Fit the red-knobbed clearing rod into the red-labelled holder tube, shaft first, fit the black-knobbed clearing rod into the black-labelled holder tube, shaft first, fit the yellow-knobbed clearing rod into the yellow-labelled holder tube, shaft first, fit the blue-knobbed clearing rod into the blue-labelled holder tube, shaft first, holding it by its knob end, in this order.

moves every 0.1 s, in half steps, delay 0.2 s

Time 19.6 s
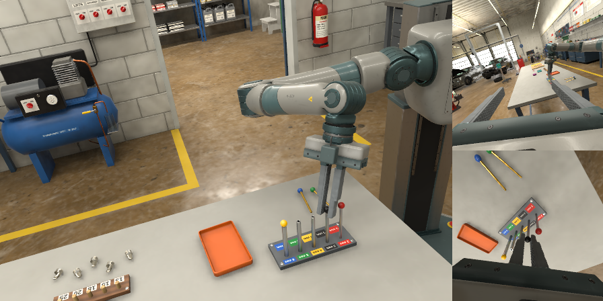C530 R535639407480594474578500438015e506597495 L687593398404507473474515595128e792652454

hold
hold
R500494503
R500486503
R501472501
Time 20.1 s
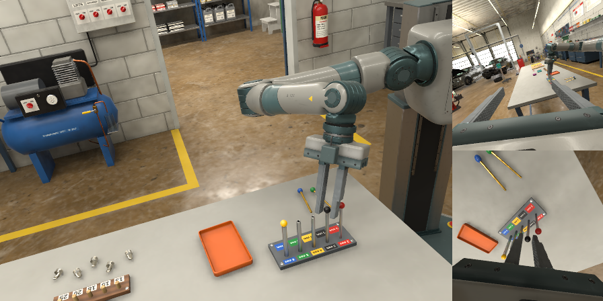C530 R535639407480594474578500438025e506596495 L687593398404507473474515595128e792652454

R503456503
R492450499
R473454497
R447468488499500501500
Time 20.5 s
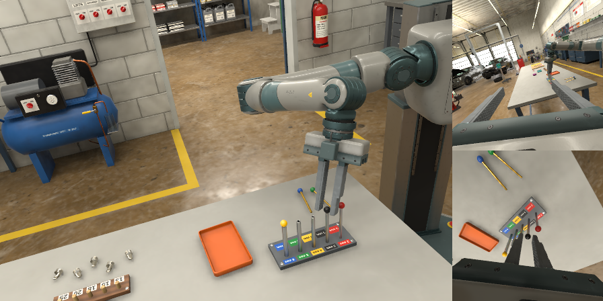C530 R535634407480594474578500438025e506592494 L687593398404507473474515595128e792652454

R425480481
R407492476497500503500
R400498474
R408506477498502504500e500520506
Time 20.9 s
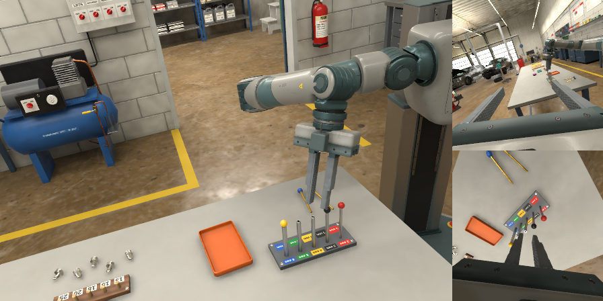C530 R526629404480594473579499438025e506596495 L687593398404507473474515595128e792652454

R427514484498502504500e500510506
R455526492e501518501
R479538497e501528504
R494540500
